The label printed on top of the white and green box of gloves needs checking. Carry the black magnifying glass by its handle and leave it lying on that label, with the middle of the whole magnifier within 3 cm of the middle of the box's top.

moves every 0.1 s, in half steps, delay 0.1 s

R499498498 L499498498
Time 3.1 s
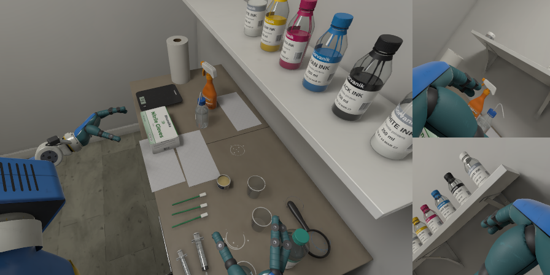C548 R520608286484494599594469514096t515488623i521606624m504606625e516590162 L429629379600507506505519402096t515512623i521394624m504394625e335655289

Lm500502500
Li498500500m500519499
Li496500500m500544485
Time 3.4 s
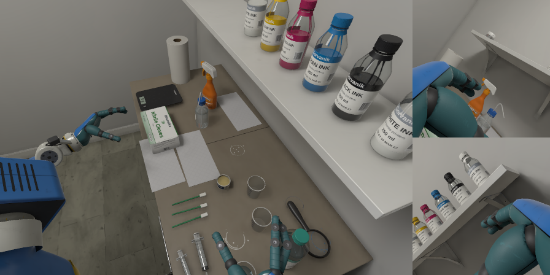C548 R520608286484494599594470514096t515488623i521606624m504606625e516590162 L429629379600507506505519402096t515512623i521394624m504394625e335655289

Li495500500m501554462
Lm502540457
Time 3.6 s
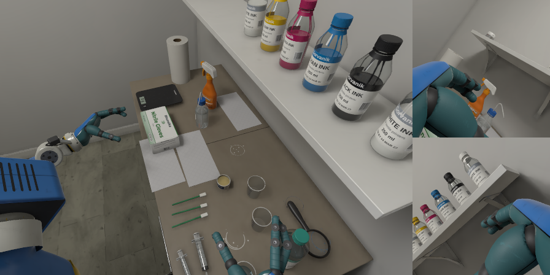C548 R520608286484494599594470514096t515488623i521606624m504606625e516590162 L429629379600507506505519402091t515512623i519395624m504417622e335655289

Li498500500m502517470
Lm501504488
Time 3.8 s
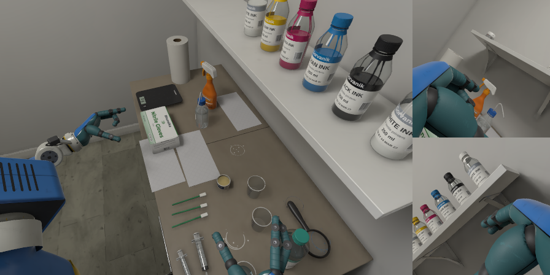C548 R520608286484494599594470514096t515488623i521606624m504606625e516590162 L429629379600507506505519402073t515512623i516396624m505452591e335655289

Lm500501494
Lt500499500i500501500m500500495
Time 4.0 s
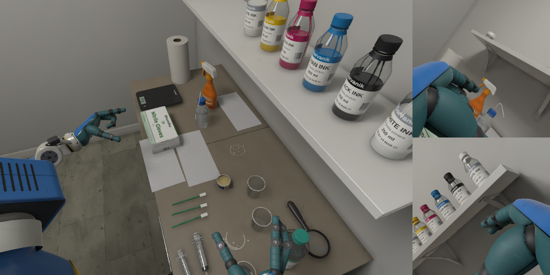C548 R520608286484494599594470514096t515488623i521606624m504606625e516590162 L429629379600507506505519402072t515512623i516395624m506456579e335655289

L510498500501502502500t500488501i500511501
L530498503502504503500t500487501i500513501
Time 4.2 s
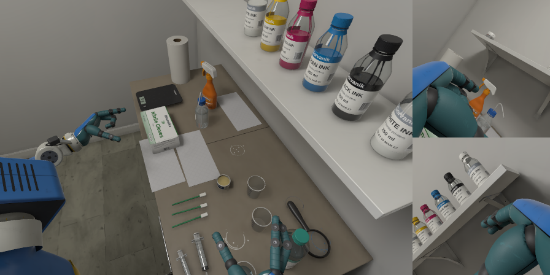C548 R520608286484494599594470514096t515488623i521606624m504606625e516590162 L429629379600507506505519402071t515512623i516395624m506457576e335655289

L554500506503508508500t500487499i499515495
L575500508504510509500t500489493i500514487
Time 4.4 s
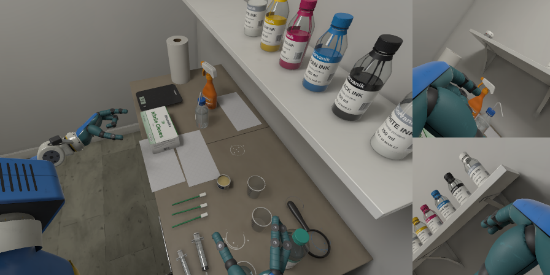C548 R520608286484494599594469514096t515488623i521606624m504606625e516590162 L431629380600508505503520402057t515502624i516405625m506456574e336657291

L591502506507514513500t500487485i500513484
L601506503507518517500t500489485i501510489
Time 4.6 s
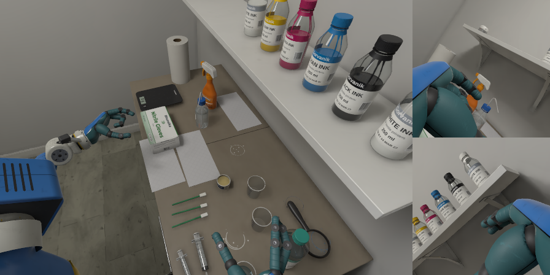C548 R520608286484494599594470514096t515488623i521606624m504606625e516590162 L439629380599511502499521402044t515495622i515416619m506456574e341662298

L608508496508520519500t501490489i501503495
L611510489510520520500t501496495i501502498
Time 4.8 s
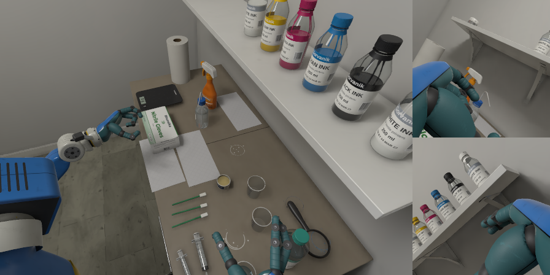C548 R520608286484494599594470514096t515488623i521606624m504606625e516590162 L449630380599517496492524403031t516486611i516423609m506456574e347666307

L612510481511522522500t500496498i500502499
L609512473510524525500t500495499i500505499m500500498
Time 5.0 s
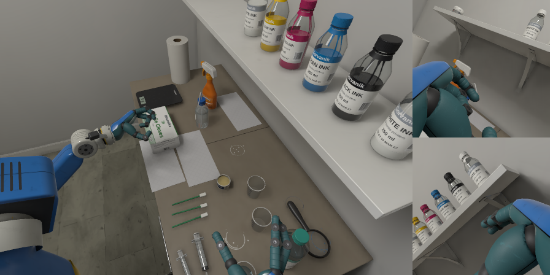C548 R520608286484494599594470514096t515488623i521606624m504606625e516590162 L460632379597523490484526405026t516482607i516424608m506456574e353669316

L605514468510526525500t500499500i500502500m500500499
L603516465510526525500t501496499i501504499m500500498
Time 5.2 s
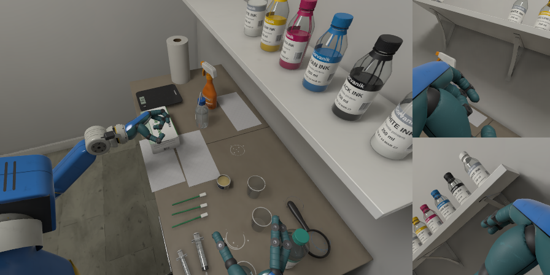C548 R520608286484494599594470514096t515488623i521606624m504606625e516590162 L472634377593532483473528408023t516480606i517427607m506456574e360670325

L604516460512526523500t500501500i500499500m500500501
L603518455513526525500
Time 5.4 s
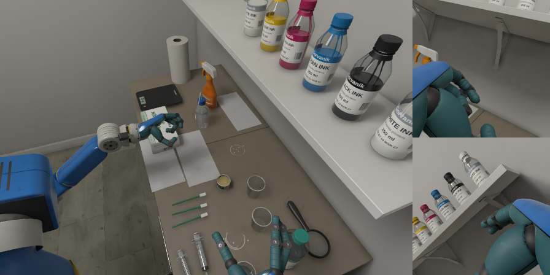C548 R520608286484494599594470514096t515488623i521606624m504606625e516590162 L482636373588540476463528412021t517478606i517428607m506456573e366669334

L602518453512526526500
L599518453512528526500
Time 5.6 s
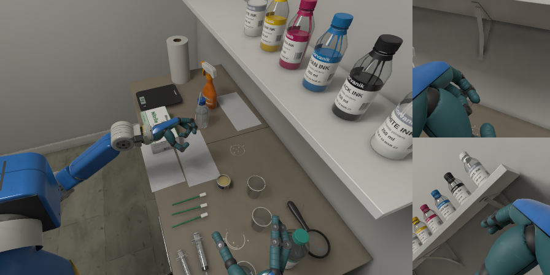C548 R520608286484494599594470514096t515488623i521606624m504606625e516590162 L492638368582549470453529417021t516479606i517428607m506456573e373667342

L599518449510528525500
L598520444510528525500
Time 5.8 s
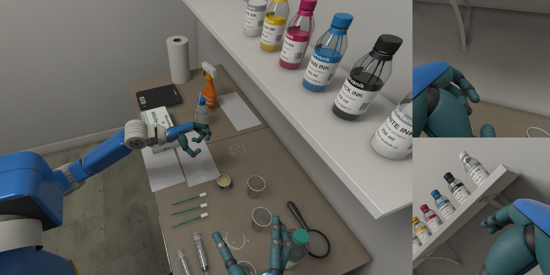C548 R520608286484494599594470514096t515488623i521606624m504606625e516590162 L502641364574557465442527423022t516479606i517427607m506456574e382664349

L598522441510526525500
R498496497 L596522441512526523500
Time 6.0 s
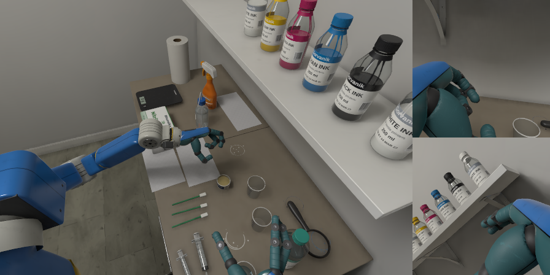C548 R520608286484494599594470514096t515488623i521606624m504606625e516590162 L512644358565564460433524430023t516479606i517427607m506456574e392661355

L594522439512526523500
L595522437511526522500
